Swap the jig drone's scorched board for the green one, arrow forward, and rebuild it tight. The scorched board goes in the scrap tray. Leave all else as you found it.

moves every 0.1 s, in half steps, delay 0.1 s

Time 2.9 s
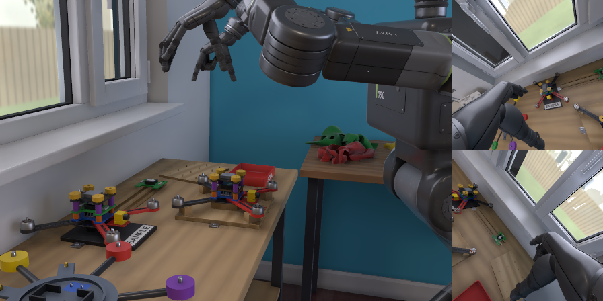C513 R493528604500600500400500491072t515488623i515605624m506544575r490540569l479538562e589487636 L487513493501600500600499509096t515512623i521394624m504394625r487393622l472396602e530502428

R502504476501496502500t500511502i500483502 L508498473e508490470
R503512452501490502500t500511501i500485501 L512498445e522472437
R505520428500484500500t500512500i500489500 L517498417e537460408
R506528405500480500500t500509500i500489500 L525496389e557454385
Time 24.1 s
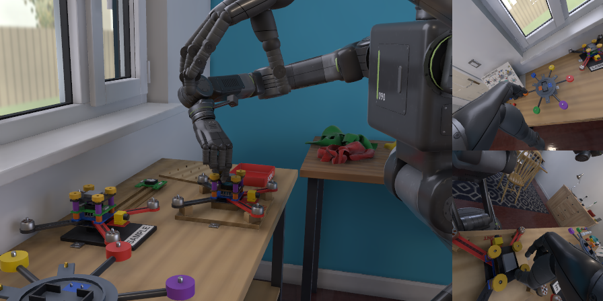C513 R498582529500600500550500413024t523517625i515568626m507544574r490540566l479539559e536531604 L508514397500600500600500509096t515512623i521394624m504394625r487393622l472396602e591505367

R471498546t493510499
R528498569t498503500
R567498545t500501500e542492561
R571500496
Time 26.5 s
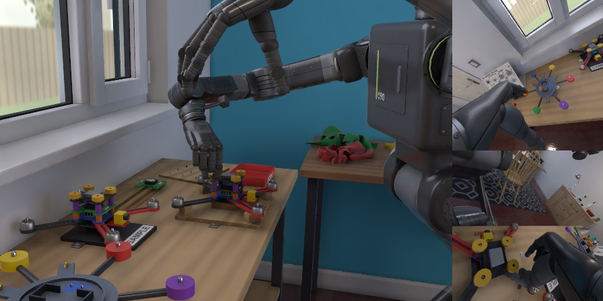C513 R494582525500600500551500414015t515526624i515568625m507544574r490540566l479539559e532532599 L507514396501600500600499509096t515512623i521394624m504394625r487393622l472396602e591505367

hold
hold
R484498529
R477498557
R509498573e527488547
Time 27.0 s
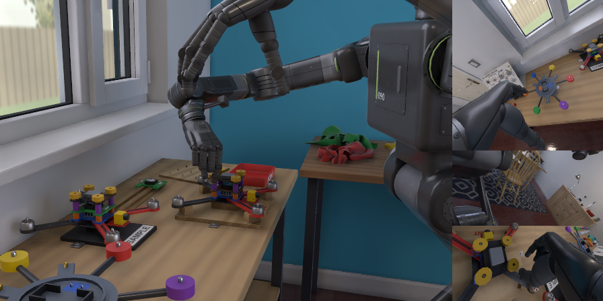C513 R492582528499600500551500414015t515526624i515568625m507544574r490540566l479539559e533531600 L507514396501600500600499509096t515512623i521394624m504394625r487393622l472396602e591505367

R555498561
R571498512
R557500470i502490499
R499498436
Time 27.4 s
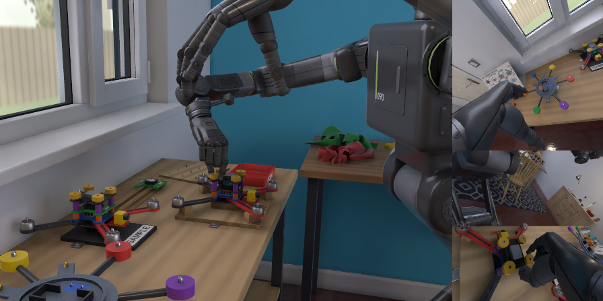C513 R500581535499600500550500414016t515526624i515570625m507544574r490540566l479539559e539530608 L507514397501600500600499509096t515512623i521394624m504394625r487393622l472396602e591505367

R447500443
R429498485
R448496530t491509499
R504498564i499500500e522488538
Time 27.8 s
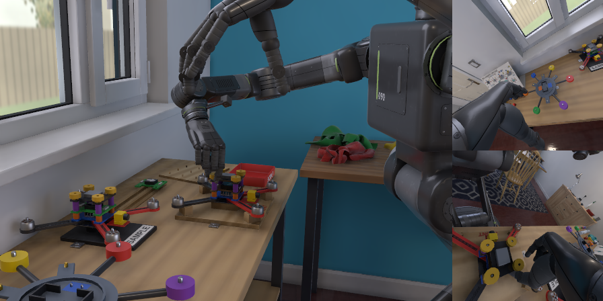C513 R492582529500600500550500414017t516524625i515568625m507544574r490540566l479539559e533531600 L507514397501600500600499509096t515512623i521394624m504394625r487393622l472396602e591505367

R555498561t500501500
R572498514
R555500471i502490499
R497498437
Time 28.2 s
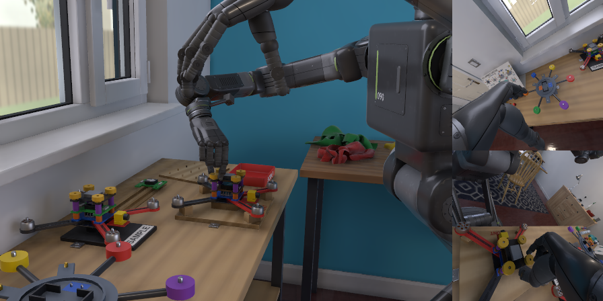C513 R499582536499600500550500414017t515526625i514572626m507544574r490540566l479539559e539530609 L507514396501600500600499509096t515512623i521394624m504394625r487393622l472396602e591505367

R447500443i500499500
R430498487
R448496530t491510498
R503498563t497505499e522488538
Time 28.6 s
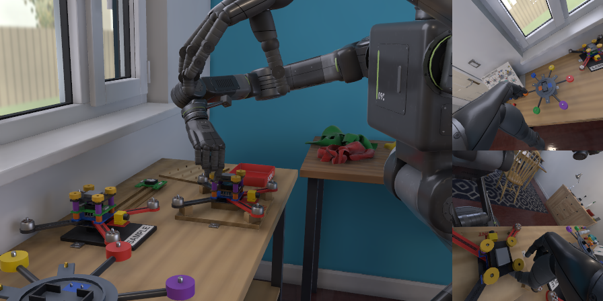C513 R492582529500600500550500414017t516524625i515568625m507544574r490540566l479539559e533531600 L507514397501600500600499509096t515512623i521394624m504394625r487393622l472396602e591505367

R555498561t500501500
R573498516
R557500470t501499500i502491499
R497498437
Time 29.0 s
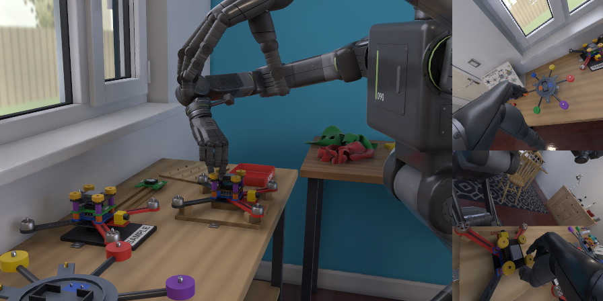C513 R499582536499600500550500414017t515526624i514571626m507544574r490540566l479539559e539530609 L507514396501600500600499509096t515512623i521394624m504394625r487393622l472396602e591505367

R446500441
R430498487
R448496530t491510499
R504498564e523488540
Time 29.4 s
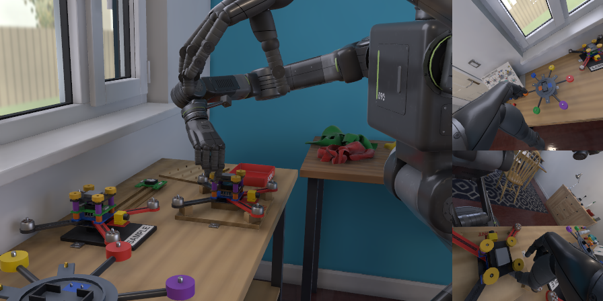C513 R492582529500600500550500414017t516523625i515568625m507544574r490540566l479539559e533531600 L507514397501600500600499509096t515512623i521394624m504394625r487393622l472396602e591505367

R555498561t500501500
R572498514
R555500471
R495496438
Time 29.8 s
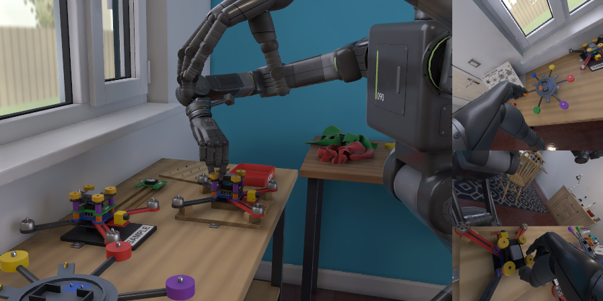C513 R499582536499600500550500414016t515526624i515571626m507544574r490540566l479539559e539530609 L507514396501600500600499509096t515512623i521394624m504394625r487393622l472396602e591505367

R447498443
R429498485
R450496529t491509499
R506498563t497505499e523490540
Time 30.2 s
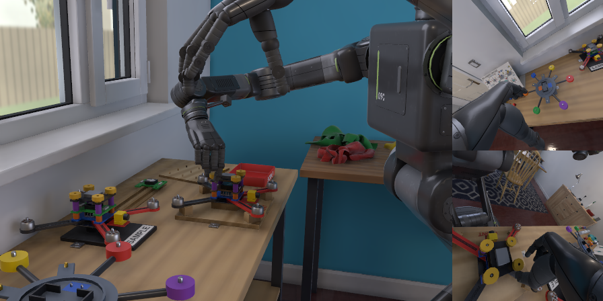C513 R492582529500600500550500414017t516524625i515568625m507544574r490540566l479539559e533531600 L507514397501600500600499509096t515512623i521394624m504394625r487393622l472396602e591505367

R555498561t500501500e544490565
R571498515
R555500471
R497498437
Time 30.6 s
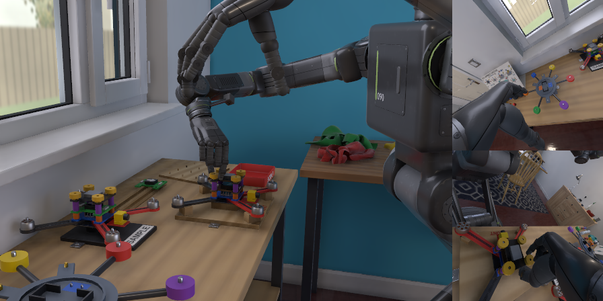C513 R499581536499600500550500414017t515526624i515571626m507544574r490540566l479539559e539530609 L507514396500600500600499509096t515512623i521394624m504394625r487393622l472396602e591505367

R447500443
R430498487
R448496530t491510498
R503498563t497505499
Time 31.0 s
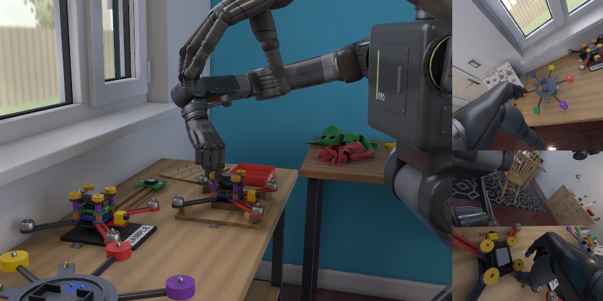C513 R493581528500600500550500414019t517522625i515568625m507544574r490540566l479539559e533531600 L507514397501600500600499509096t515512623i521394624m504394625r487393622l472396602e591505367

R554498559t500501500e543490563
R572498514
R556500473
R498498439
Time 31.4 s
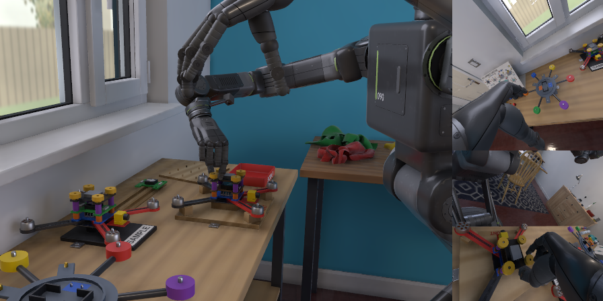C513 R500581535499600500550500414016t515526624i515569626m507544574r490540566l479539559e538530608 L508514397500600500600500509096t515512623i521394624m504394625r487393622l472396602e591505367

R448500437
R448498456
Rt494510498
hold
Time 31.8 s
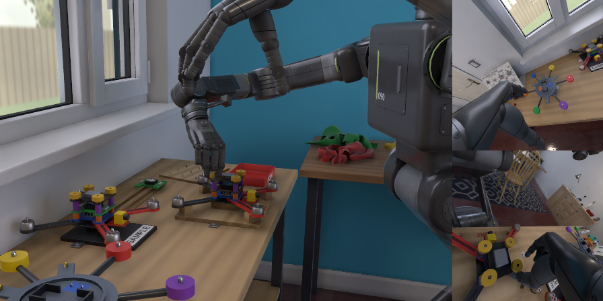C513 R494582525500600500551500414017t515524625i515568625m507544574r490540566l479539559e532531599 L507514397501600500600499509096t515512623i521394624m504394625r487393622l472396602e591505367

Rt500501500
hold
R499498503
R497500506
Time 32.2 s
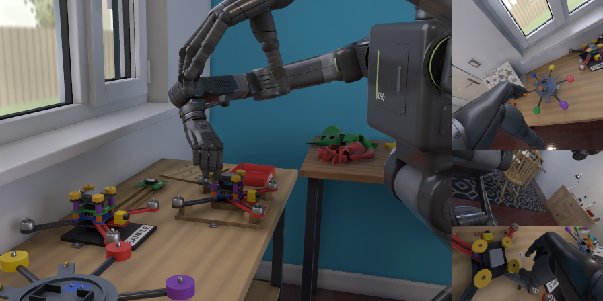C513 R494581525500600500551500414015t515526624i515568625m507544574r490540566l479539559e532531599 L507514397500600500600500509096t515512623i521394624m504394625r487393622l472396602e591505367

R483498530
R477498557
R509498569
R553500557e543492563
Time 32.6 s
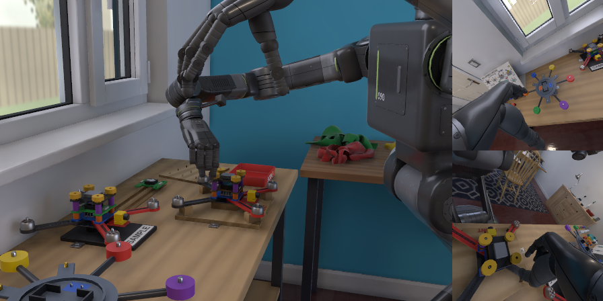C513 R491581530500600500551500414015t515526624i515568625m507544574r490540566l479539559e533531600 L507514396501600500600499509096t515512623i521394624m504394625r487393622l472396602e591505367

R570498513
R554498474502500499500
R510496465i500496499
R472496486i500499500
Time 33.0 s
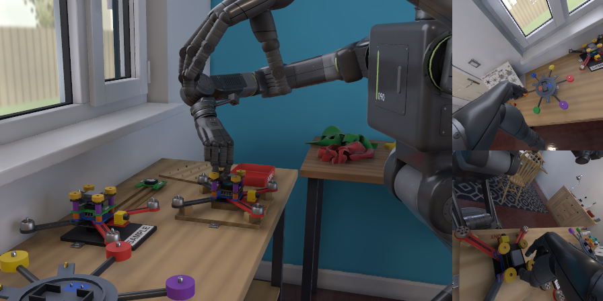C513 R501581534499600500550500414015t515526624i515568625m507544574r490540566l479539559e538530608 L508514397500600500600500509096t515512623i521394624m504394625r487393622l472396602e591505367

R465496504
Ri500501500
hold
hold
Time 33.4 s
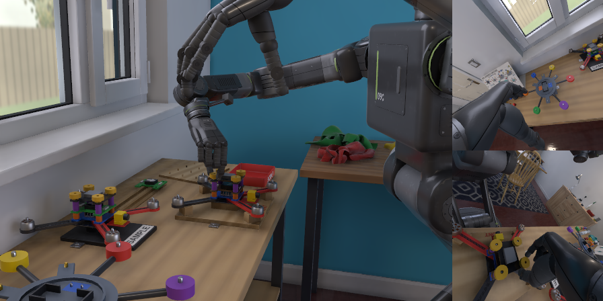C513 R496581532500600500550500414015t515526625i515568625m507544574r490540566l479539559e536531605 L507514397501600500600499509096t515512623i521394624m504394625r487393622l472396602e591505367

hold
hold
hold
R502498499
hold
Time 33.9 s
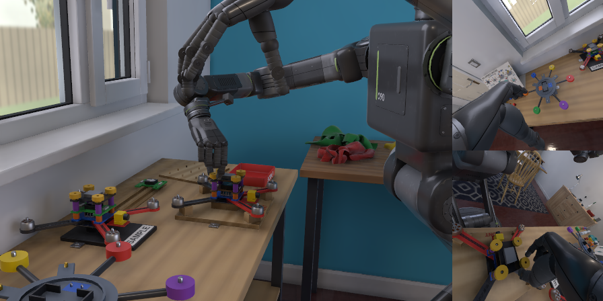C513 R497581532500600500551500414015t515526625i515568625m507544574r490540566l479539559e536531605 L507514397501600500600499509096t515512623i521394624m504394625r487393622l472396602e591505367

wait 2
Rt500503500i500498500
Rt500505500i500496500
Rt500505500
Rt499500500i500496500
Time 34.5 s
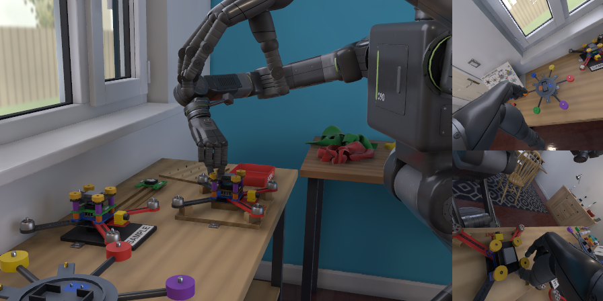C513 R497581532500600500551500414012t515528625i515566625m507544574r490540566l479539559e536531605 L507514397501600500600499509096t515512623i521394624m504394625r487393622l472396602e591505367

Rt500499499i500496500
Ri500498500
Rt501509498i501496499m499500499
Rt501515497i501491497m500500497r500500497l500500498
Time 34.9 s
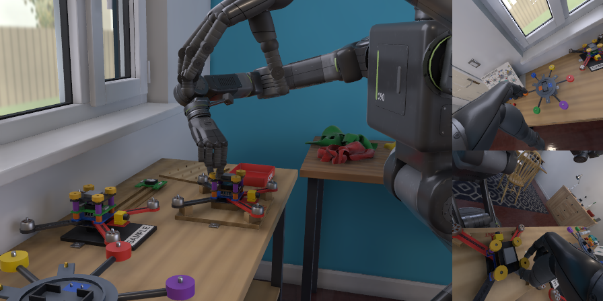C513 R497581532500600500551500414012t515527624i515563625m507544574r490540566l479539559e536531605 L507514397501600500600499509096t515512623i521394624m504394625r487393622l472396602e591505367

R501498502500496500500t501519495i502486495l501500497
R501496502500482500500t501517495m500500497r500500497
R503496501500468500500m500500497r500500497l501501498
R503494501500460500500m500500497r500500497l500500498
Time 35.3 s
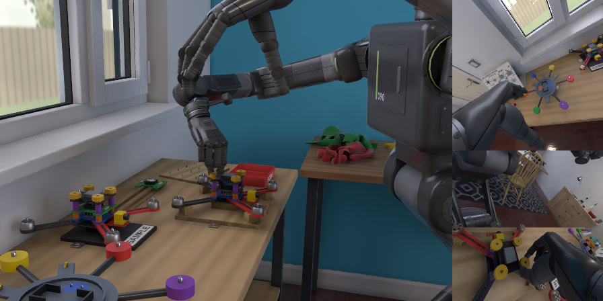C513 R497581532500600500557500418008t515530624i515563625m507544571r490540562l479539556e534531602 L507514397501600500600499509096t515512623i521394624m504394625r487393622l472396602e591505367

R503494501500458500500m500500497r500500497l500500498
R501494502500458500500m500500497r500500497l500500498e477488467
R501494502500458500500
R501492502500458500500m500500497r500501498l500501498
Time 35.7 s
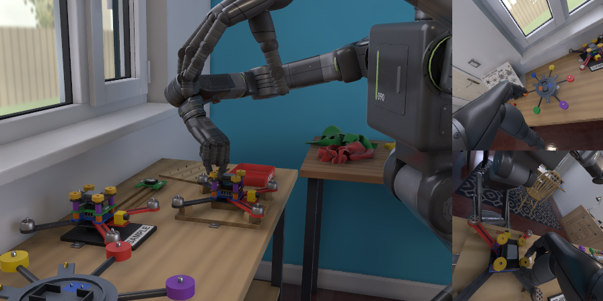C513 R497580532500600500578500437008t515530624i515563625m507544567r491540559l479540553e530529596 L507514397501600500600499509096t515512623i521394624m504394625r487393622l472396602e591505367

R503492501500460500500
R502480499m500500497
R505470493500498500500t501515496m500501498r499501499l500501499
R512470473500524500500
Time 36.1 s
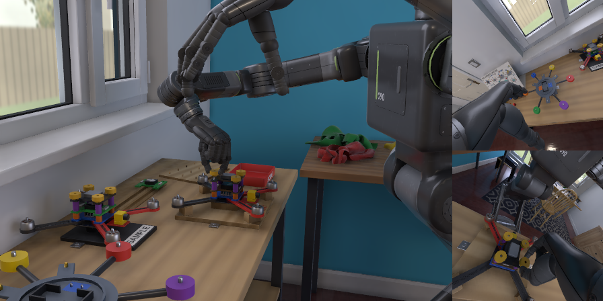C513 R497578532500600500589500455008t515530624i515563625m507544563r491541557l479541552e527528592 L507514396501600500600499509096t515512623i521394624m504394625r487393622l472396602e591505367

R522480446501544502500
R532498418501562502500i502485495r500502499e508510509
R537510399500574500500e508514509
R541522390497582499500e507520505
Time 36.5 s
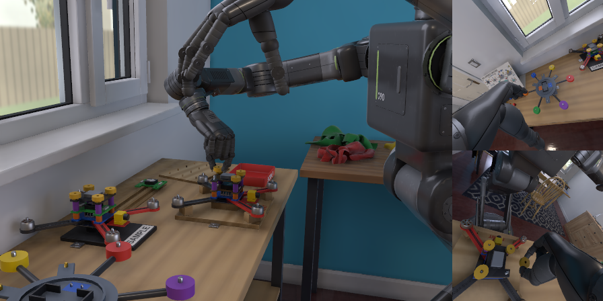C513 R501575519499600501571501429009t515530624i515563625m507545563r490542556l478541551e528529593 L507514397501600500600499509096t515512623i521394624m504394625r487393622l472396602e591505367

R540530392498582501500
R538544396498584501500
R535560407498582501500
R529574429498578501500
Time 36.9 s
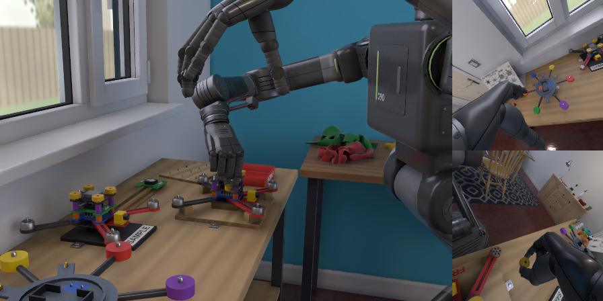C513 R508582498500600501522501402009t515530624i515563625m507545563r490543556l478541551e529534591 L507514396501600500600499509096t515512623i521394624m504394625r487393622l472396602e591505367

R521582451497568502500
R511578475497552502500
R506564490497534502500
R502544499499518503500
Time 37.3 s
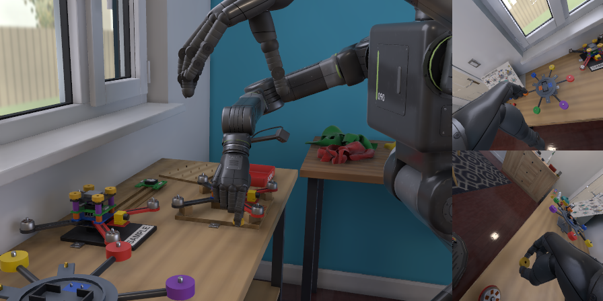C513 R511596489501600500483501401009t515530624i515563625m507545563r490543556l478541551e531541589 L507514396501600500600499509096t515512623i521394624m504394625r487393622l472396602e591505367

R501530502
R499516503
R501508502
hold
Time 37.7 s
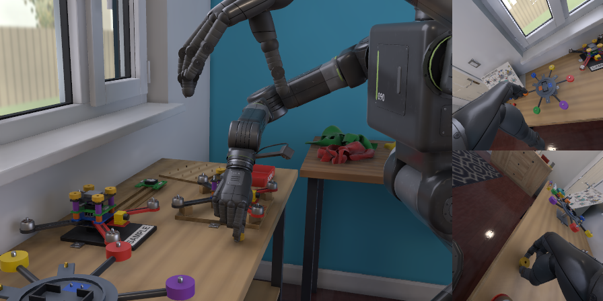C513 R511603489500600500475500403009t515530624i515563625m507545563r490543556l478541551e533546588 L507514397501600500600499509096t515512623i521394624m504394625r487393622l472396602e591505367

hold
hold
R501500502500498500500t501508498i501493498
Rt500499500i500499500
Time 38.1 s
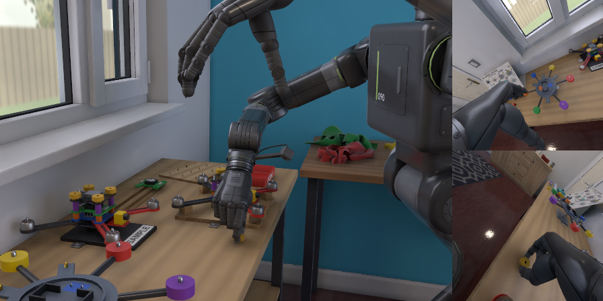C513 R511603489500600500476500403009t515530624i515563625m507545563r490543556l478541551e533546588 L507514397501600500600499509096t515512623i521394624m504394625r487393622l472396602e591505367

Ri500501500
R502496503500502500500t500499500i500502500
R502482503t500499500i500502500
R502460503t500497500i500502500
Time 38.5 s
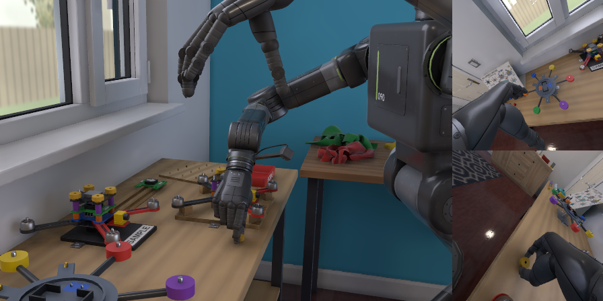C513 R512603489500600500475500403012t515528624i515566625m507545563r490543556l478541551e533546589 L507514396501600500600499509096t515512623i521394624m504394625r487393622l472396602e591505367

R499432507t500493500i500506500m500499504r500499504l500500502e487462510
R500412516m500499506l500499503
R502406540i500504500m500500506r500498506l501498506
R504414569m499500506r500500504
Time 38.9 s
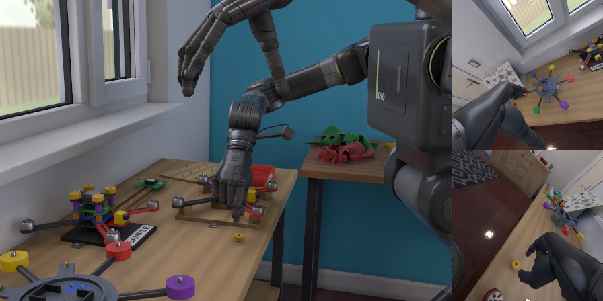C513 R511588492499600500475500403021t515522624i515571625m507544568r490541561l478540555e531537593 L507514396501600500600499509096t515512623i521394624m504394625r487393622l472396602e591505367

R505430598499498498500m499499505r500501503l500500503
R506448616m500500502r500500502l500500502
R506464628m500500502
R505472626r500499501
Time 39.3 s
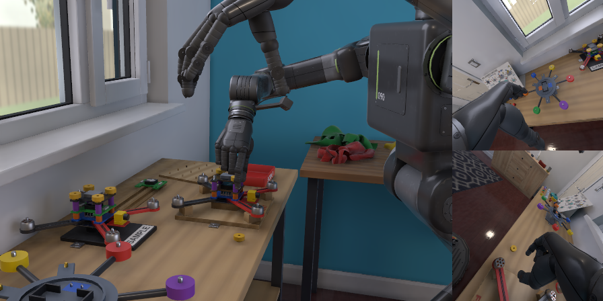C513 R512576514500600500476499403022t515521624i515572625m506544573r490541564l478539558e541529612 L507514397501600500600499509096t515512623i521394624m504394625r487393622l472396602e591505367

R506482621r500499501l500500501
R507492609502498499500m500500501r500499501
R505504594r500499501
R501512575r500500501
